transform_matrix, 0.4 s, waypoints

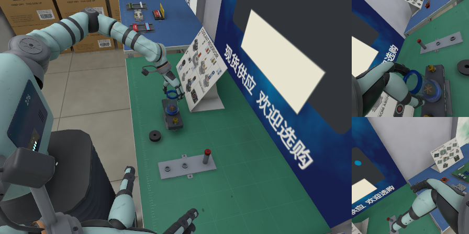R 363 -303 529, 44 75 -48, 71 -63 -33, 81, tips 13 -10 103, 18 89 104, 3 90 105. L 509 284 166, -1 2 -100, -71 70 2, 62, tips 13 -3 105, 20 -77 105, 6 -77 106. Base. Camera 352 -412 801, 17 65 -74, 98 -22 3
right matrix: 0.552 0.705 0.445 0.363 0.194 -0.627 0.755 -0.303 0.811 -0.331 -0.483 0.529; gripper: 0.081; thumb: 0.013 -0.010 0.103; index: 0.018 0.089 0.104; middle: 0.003 0.090 0.105
left matrix: -0.700 -0.714 -0.009 0.509 -0.714 0.700 0.017 0.284 -0.006 0.018 -1.000 0.166; gripper: 0.062; thumb: 0.013 -0.003 0.105; index: 0.020 -0.077 0.105; middle: 0.006 -0.077 0.106
base: 0.000 0.000 0.000

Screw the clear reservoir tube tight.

right matrix: 0.550 0.706 0.447 0.362 0.193 -0.628 0.754 -0.304 0.813 -0.328 -0.482 0.528
left matrix: -0.061 -0.998 -0.002 0.508 -0.998 0.060 0.004 0.280 -0.004 0.002 -1.000 0.168; thumb: 0.013 -0.002 0.105; index: 0.020 -0.076 0.105
